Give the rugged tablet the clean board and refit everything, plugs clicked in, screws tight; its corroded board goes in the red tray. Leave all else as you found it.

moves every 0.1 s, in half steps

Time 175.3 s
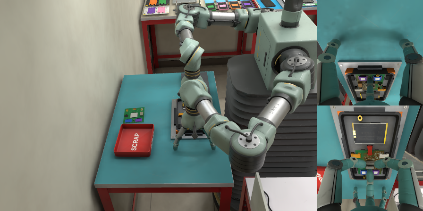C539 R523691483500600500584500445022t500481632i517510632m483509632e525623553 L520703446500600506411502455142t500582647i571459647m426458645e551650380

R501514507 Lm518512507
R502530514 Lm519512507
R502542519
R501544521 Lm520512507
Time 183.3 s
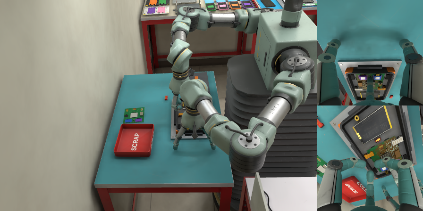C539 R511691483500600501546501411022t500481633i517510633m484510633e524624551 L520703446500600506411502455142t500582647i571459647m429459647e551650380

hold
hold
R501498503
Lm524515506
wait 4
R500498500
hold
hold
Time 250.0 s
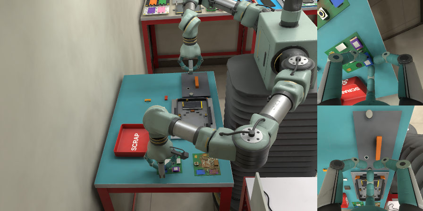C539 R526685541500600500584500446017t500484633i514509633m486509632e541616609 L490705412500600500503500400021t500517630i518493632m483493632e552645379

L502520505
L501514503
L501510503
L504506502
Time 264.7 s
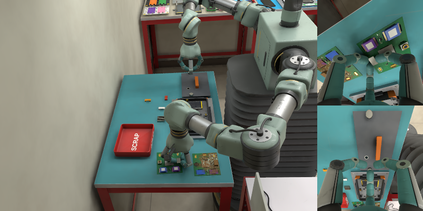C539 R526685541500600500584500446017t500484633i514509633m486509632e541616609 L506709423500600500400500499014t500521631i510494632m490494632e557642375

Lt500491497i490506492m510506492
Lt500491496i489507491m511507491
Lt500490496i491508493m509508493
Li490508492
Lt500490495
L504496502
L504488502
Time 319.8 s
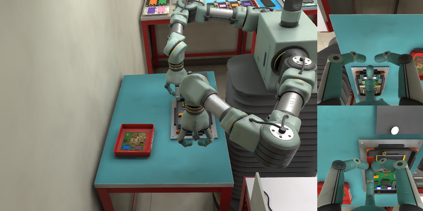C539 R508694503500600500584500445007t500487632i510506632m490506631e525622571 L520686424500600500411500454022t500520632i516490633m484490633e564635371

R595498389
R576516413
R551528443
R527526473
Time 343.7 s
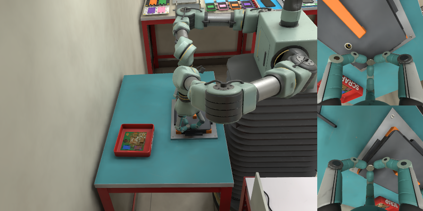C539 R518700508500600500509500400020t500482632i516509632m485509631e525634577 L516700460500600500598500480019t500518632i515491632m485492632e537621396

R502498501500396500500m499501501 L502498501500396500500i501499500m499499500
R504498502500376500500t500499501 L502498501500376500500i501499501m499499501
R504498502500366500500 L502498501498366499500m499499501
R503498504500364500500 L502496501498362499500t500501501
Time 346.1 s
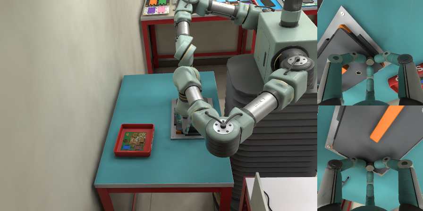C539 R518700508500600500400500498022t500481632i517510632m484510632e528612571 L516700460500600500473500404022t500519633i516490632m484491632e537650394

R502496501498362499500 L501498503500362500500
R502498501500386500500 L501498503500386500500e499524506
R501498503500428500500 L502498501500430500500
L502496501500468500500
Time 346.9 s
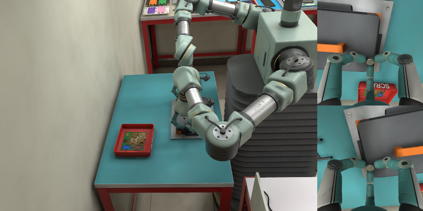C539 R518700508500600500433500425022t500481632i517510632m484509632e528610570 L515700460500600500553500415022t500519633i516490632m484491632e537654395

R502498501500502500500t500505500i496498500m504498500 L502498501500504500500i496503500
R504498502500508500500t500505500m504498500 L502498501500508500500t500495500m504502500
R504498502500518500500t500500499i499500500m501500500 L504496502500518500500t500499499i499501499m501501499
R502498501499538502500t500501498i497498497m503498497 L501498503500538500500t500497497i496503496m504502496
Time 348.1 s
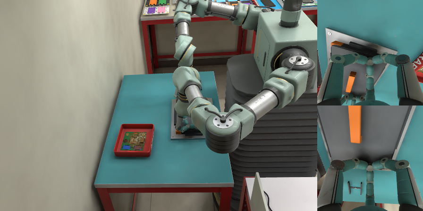C539 R518700508501600500416500554013t500485632i512507631m487507631e527614572 L516700460500600500424500435013t500514632i513492631m488493631e537644393

R502496501499638502500m509495494 L502496501500638500500
R502496501500638500500 L502494501500638500500
R503496504500640500500 L501494503500638500500
R501496503500640500500 L501496503499638502500
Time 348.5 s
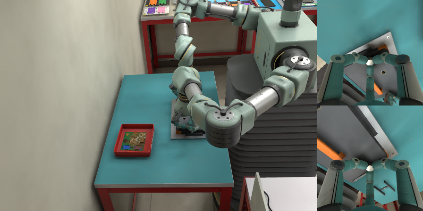C539 R518700508500600500482500598013t500485632i512507631m488507631e527617573 L516700460501600500401501511013t500514632i513492631m488493631e537639393

R501496503502638501500 L501496503499638502500
R502496501502638501500 L501494503500638500500
R502496501500638500500 L501494503500638500500
R502496501500638500500 L501496503500638500500
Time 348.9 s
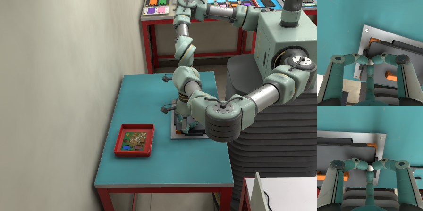C539 R518700508500600500559500581013t500485631i512507631m487507632e526620574 L516700460500600500440501580013t500514632i512492631m488493631e537634394

R501496503500638500500 L501496503502638501500
R501496503500638500500 L501494503500640500500
R502496501500640500500 L501494503500640500500
R502496501500640500500e497518501 L501494503500638500500
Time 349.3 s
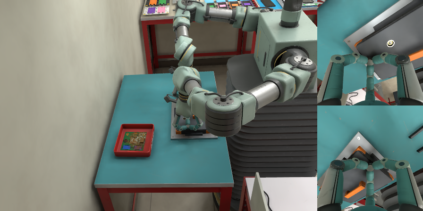C539 R518700508500600500598500522013t500486631i512507632m488507632e526624576 L516700460500600500507500600012t500514632i512492631m488493631e537629394

R502496501500638500500 L501496503502638501500
R502496501502638501500 L501494503502638501500
R502496501502638501500 L501494503500638500500
R501496503500638500500 L501496503499638502500
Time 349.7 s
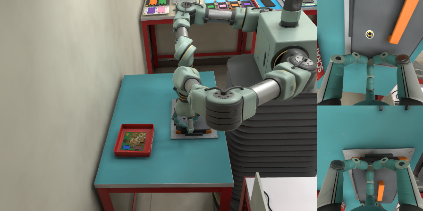C539 R518700508500600500577500436013t500485631i513507632m488507632e525627576 L516700459500600500583500555012t500514632i512492631m488493631e537625395

R503496504499638502500 L501496503499638502500
R503496504499638502500 L503494504500640500500
R502496501500632500500 L503494504500632500500
R502496501500594500500 L503496504500594500500e498480508
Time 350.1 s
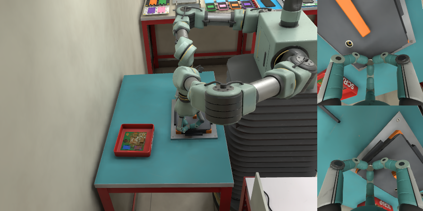C539 R518701508500600500509500400013t500485631i513507632m488507632e525633577 L515700460500600500598500480012t500515632i512493631m488494631e537621396

R502496501500550500500 L503496504500550500500
Rt500505497i493496495m507495495
Ri492495494
hold
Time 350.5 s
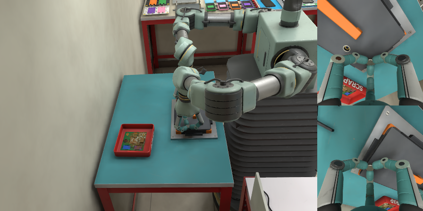C539 R518700508500600500495500400013t500485632i513507632m487507632e525635577 L515700460500600500594500466013t500515632i512493631m488494631e537619397

Rt500504498i494497496m505497496
Rt500502499i497498498m503498498 Lt500497498i497503498m505502497
Rt500501500i499500500m501500500 Lt500499500i499500500m501500500
R503496504500496500500t500499500i501501500m499501500 L504496502500494500500t500501500i501499500m499499500
R503496504500488500500t500497500i502501500m498501500 L504496502500486500500t500503500i502499500m498499500
R503498504500472500500t500497499i502501499m498501499 L502498501500470500500i503499499m498499499
R502498501500452500500 L502498501500450500500
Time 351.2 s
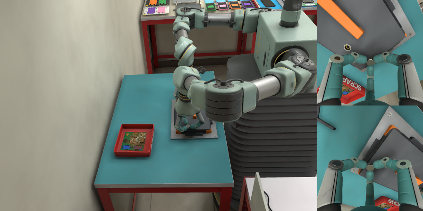C539 R518700508500600500502500400018t500482632i515508632m486508632e525634577 L516700460500600500596500473018t500518632i514491631m485492632e537620396

R502498501500424500500 L502498501500424500500i501500500
R502498501500396500500i501501501m498501501 L504498502500398500500t500501500i501500501m499499501
R502498501500376500500t500500501i501501501 L504498502498376499500i501499501
R504498502500366500500t500499501 L502496501500366500500m499498501
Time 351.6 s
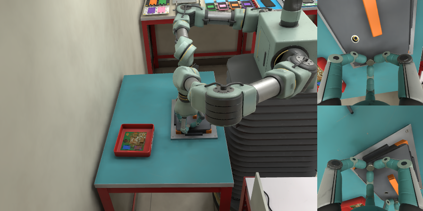C539 R518700508500600500553500415021t500481632i516509632m484509632e525630577 L516700460500600500596500526020t500519632i516491632m484492632e537623395

R504498502500364500500 L502498501500362500500
R503496504500362500500 L502498501500362500500i501500501
R501498503500362500500 L504498502500362500500
R502496501500362500500 L502496501500362500500
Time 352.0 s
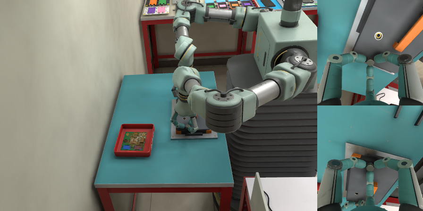C539 R518700508500600500598500480022t500480632i516509632m483509632e525625576 L516700460500600500547500588022t500519632i517490633m484490632e537627394

R502498501500362500500 L502496501500362500500
R502496501500362500500 L502498501500362500500
R502498501500362500500 L501498503500362500500
R502498501500362500500 L503498504500362500500e497522501
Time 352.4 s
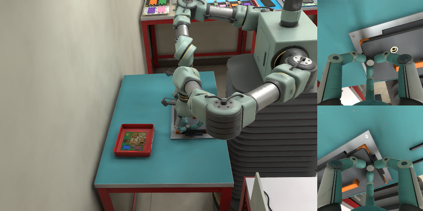C539 R518700508500600500582500557022t500480632i516509632m483509632e526621574 L515700460500600500468500595022t500519632i517491633m484490632e537632393

R503498504500362500500 L504498502500362500500
R503496504498362499500 L504496502500362500500
R503496504500362500500 L502496501498362499500
R502498501500362500500 L502496501500362500500
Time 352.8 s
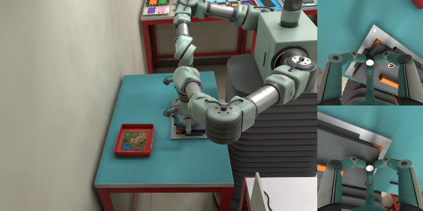C539 R518700508500600500514500599022t500480632i516509632m483509632e527617573 L516700460500600500409500542022t500519632i517491633m484490632e537636393

R502498501500362500500 L501498503500362500500
R502498501500362500500 L502498501500362500500
R502498501500362500500 L502498501500362500500
R502498501500360500500 L504498502500362500500
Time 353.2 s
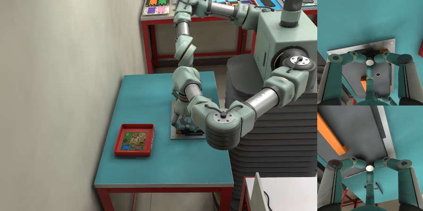C539 R518700508500600500446500584022t500480632i516509632m483509632e527614572 L516700460500600500404500472022t500519632i517491633m484490632e537641393

R504496502500360500500 L504498502500362500500
R504496502500362500500 L501496503500362500500
R503498504500362500500 L501496503500362500500
R502498501500362500500 L501496503500362500500
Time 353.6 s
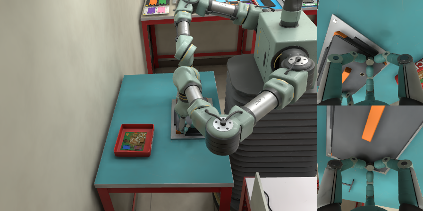C539 R518700508500600500400500508022t500480632i516509632m483509632e528612571 L516700460500600500463500407022t500519632i517491633m484490632e537647393

R502498501500362500500 L502498501500362500500
R502498501500362500500 L502498501500362500500
R501498503500386500500 L504498502500386500500
R501498503500430500500 L504498502500430500500
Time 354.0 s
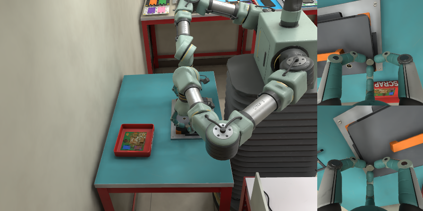C539 R518700508500600500424500435022t500480632i516509632m483509632e528610570 L516700460500600500540500408022t500519632i517491633m484490632e537653394

hold
R504496502500490500500
L502496501500498500500
hold
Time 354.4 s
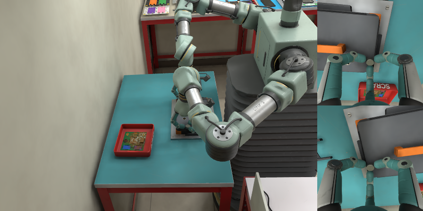C539 R518700508500600500434500425022t500480632i516509632m483509632e528610570 L516700460500600500552500415022t500519632i517491633m484490632e537654395

R502498501
Rt500504500i497498500m504498500 Lt500496500i496502500m503502500
R502498501500502500500t500505500i496498500 Lt500495500i495502500m504503500
Rt500505500i496498500m504498500 L501498503500502500500i495502499
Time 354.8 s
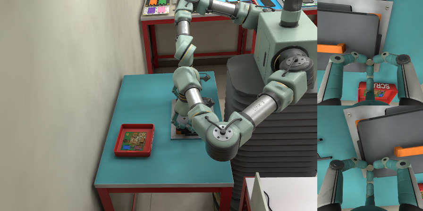C539 R518700508500600500433500426016t500484633i514508633m486508633e528610570 L516700460500600500552500415016t500516632i514492633m486492632e537654395

R504498502500508500500t500501499i498499499m502499499 L501498503500508500500t500500499i498501498m501501499
R502498501500518500500t500502497i495497496m505497496 L501498503500518500500t500498497i495503495m504502496
R502498501500538500500t500505496i492495494m508495494 L501498503500538500500t500496497i493504495m506503495
R502498501500562500500i492495494m508495494 L502496501499560502500i494504496
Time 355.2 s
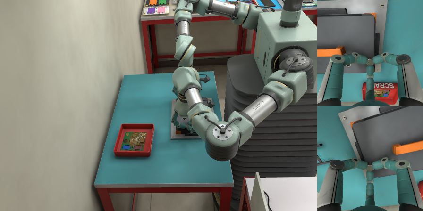C539 R518701508500600500424500436013t500485631i513507631m488507632e528610570 L516701460500600500540500408014t500515631i513492631m487493631e537654395

R504496502500590500500 L502496501499590502500t500495498
R503496504500614500500 L504496502500614500500i493505496m506503497
R503496504500630500500t500505497 L502496501500630500500i494504497m505503498
R501496503499636502500t500506496i491496494m508495494 L502496501500636500500t500495497i493505495m506503496
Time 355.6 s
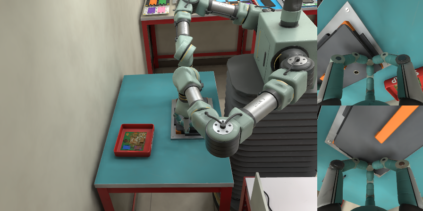C539 R518701508501600500400501496013t500485631i513506631m488507631e528612571 L516700460500600500475500403013t500515632i513492632m487493631e537649394

R502496501499638502500 L502496501500638500500t500494496i492506494m507504495
R502496501499638502500 L504496502500638500500t500494496i491507493m508505494
R502496501500640500500 L501496503500638500500
R502496501500640500500 L501496503500638500500
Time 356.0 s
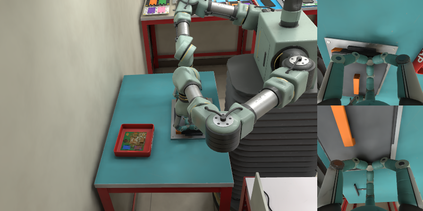C539 R518701508500600500429500570013t500485631i513506631m488507631e527614572 L516701460500600500412500452013t500515631i513493632m488493631e537643393

R502496501500638500500 L502496501500638500500
R502496501500638500500 L502496501499638502500
R502496501500638500500 L501496503501638503500
R502496501500638500500 L501496503500638500500
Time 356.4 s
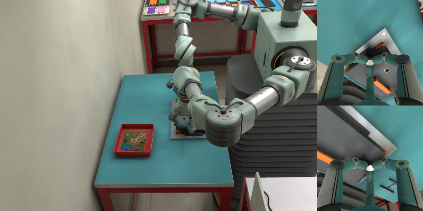C539 R518701508500600500502500600013t500485631i513506631m488507631e527617573 L516701460500600500405500531013t500514631i513493632m488493631e537638393

R501496503500638500500 L501496503500638500500
R501496503500638500500 L501496503500638500500
R501496503500640500500 L501496503500638500500
R501496503502638501500 L501496503500638500500
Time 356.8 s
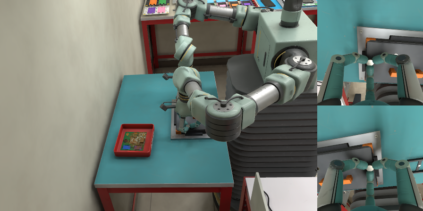C539 R518701508500600500574500567013t500485631i513507631m488507631e526621575 L516701460500600500457500590013t500515631i513493632m488493631e537633394

R501496503502638501500 L501496503500638500500e498466508
R501496503500638500500 L501496503500640500500
R501496503500640500500 L501496503500640500500
R501496503500638500500e497520505 L501496503500638500500
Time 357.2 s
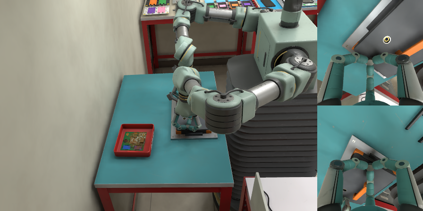C539 R518701508500600500600500492013t500485631i513507631m488507631e526625576 L516701460500600500537500593013t500515631i513493632m488493631e537627395

R501496503500638500500 L501496503502638501500
R501496503500638500500t500505497i491496494m508493494 L501496503502638501500
R501496503500640500500 L503496504500638500500
R501496503500640500500 L503496504499638502500
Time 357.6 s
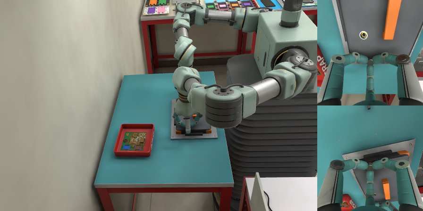C539 R518701508500600500562500422013t500485631i513507632m488507632e525629577 L516701460500600500593500537013t500515631i512493632m487493631e537623395

R501496503500638500500 L503496504499638502500
R501496503500630500500 L504496502500632500500
R503496504500592500500 L504494502500594500500
R503496504500550500500 L504496502500550500500
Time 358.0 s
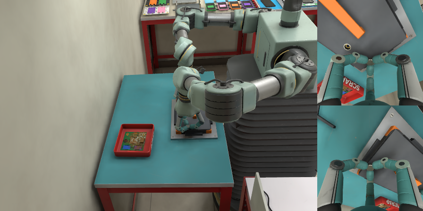C539 R518701508500600500499500400013t500485631i513507632m488507632e525634577 L516701460500600500596500470013t500515631i512493632m487493631e537620396

Lt500495497i493505495m507503496
Li495504496m505502497
hold
Lm505503497
L501496503t500496498
Rt500504498i492497495m506495495 Lt500497498i496504497m504502498
Rt500501499i497499498m502498498 Lt500499499i498501499m501501499
R504496502500496500500t500499500i501500500m499500500 L504496502500498500500t500501500i501499500m499500500
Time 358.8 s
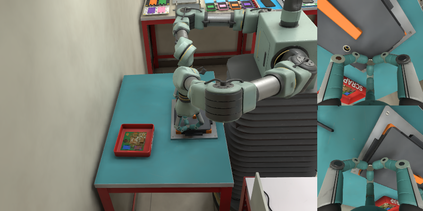C539 R518701508500600500495500400013t500485631i513507632m488507632e525635578 L515701460500600500594500467014t500515632i513493632m487493632e537620396

R504496502500490500500t500498500i502501500m498501500 L504496502500492500500t500502500i502499500m498499500
R504498502500482500500t500497500i502501500m498501500 L504498502500482500500t500502500i502499500m498498500
R504498502500462500500 L502500501500462500500
R504500502500438500500 L502500501500440500500i501499500
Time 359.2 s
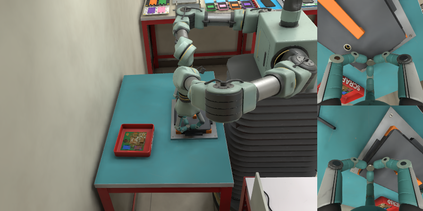C539 R518700508500600500505500400019t500482631i515508632m485509632e525634577 L516701460500600500597500476019t500518632i515492632m485491632e537620396

R503498499500408500500 L502498501500410500500t500501500i502499500
R503498499500386500500 L502498501498386499500m499500500
R502498501500370500500m499501500 L502496501498370499500t500501501m499500501
R503498504500364500500i501501500 L501498503500364500500t500501501
